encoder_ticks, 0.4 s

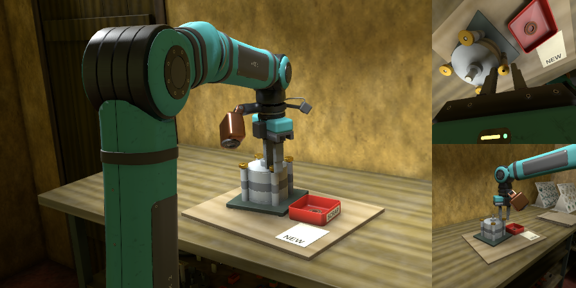R joints -9 3 100 0 77 -139, 677 95 126, 0 0 -100, -53 -85 0, 30. Camera -375 -445 509, 80 54 -26, 54 -84 -7
1949,2081,3187,2050,2921,462,30

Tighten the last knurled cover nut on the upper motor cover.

1949,2082,3186,2048,2923,96,30
